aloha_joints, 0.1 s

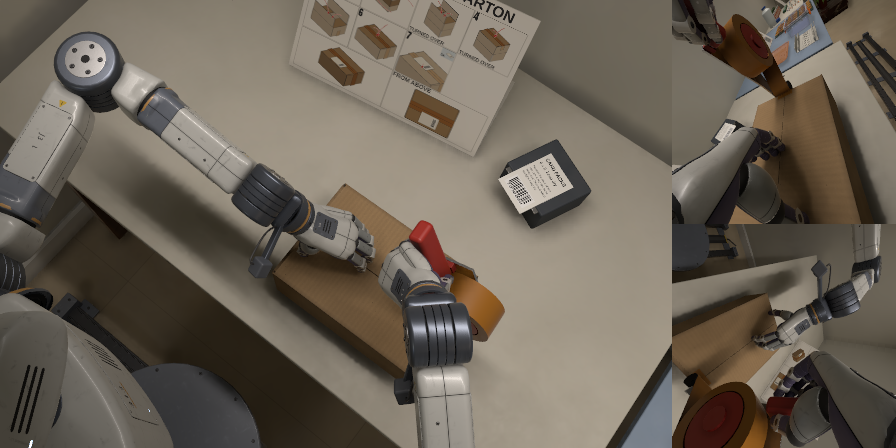R joints 103 55 -77 106 -77 71 112, 557 -180 303, 66 -6 -75, -24 93 -29, 17, tips 11 22 124, 21 53 124, 4 55 125, -13 56 123, -29 57 110. L joints 95 29 -95 110 72 -53 34, 501 -31 128, 1 -1 -100, -60 80 -1, 85, tips 15 3 124, 21 -97 125, 4 -97 126, -13 -98 121, -28 -98 105. Torso joints 620. Base. Camera 273 -303 1317, 22 25 -94, 76 -65 0
[1.651, 0.512, -1.661, 1.915, 1.263, -0.930, 0.598, 0.89, 0.015, 0.003, 0.124, 0.021, -0.097, 0.125, 0.004, -0.097, 0.126, -0.013, -0.098, 0.121, -0.028, -0.098, 0.105, 1.791, 0.952, -1.341, 1.847, -1.344, 1.232, 1.955, 0.17, 0.011, 0.022, 0.124, 0.021, 0.053, 0.124, 0.004, 0.055, 0.125, -0.013, 0.056, 0.123, -0.029, 0.057, 0.110, 0.620, 0.000, 0.000, 0.000]

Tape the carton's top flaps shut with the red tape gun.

[1.642, 0.503, -1.669, 1.899, 1.270, -0.929, 0.589, 0.85, 0.016, -0.001, 0.125, 0.021, -0.097, 0.125, 0.004, -0.099, 0.126, -0.013, -0.098, 0.121, -0.028, -0.098, 0.106, 1.808, 0.874, -1.362, 1.872, -1.399, 1.233, 2.056, 0.02, 0.022, 0.060, 0.111, 0.020, 0.042, 0.119, 0.004, 0.052, 0.124, -0.012, 0.048, 0.119, -0.026, 0.052, 0.108, 0.620, 0.000, 0.000, 0.000]
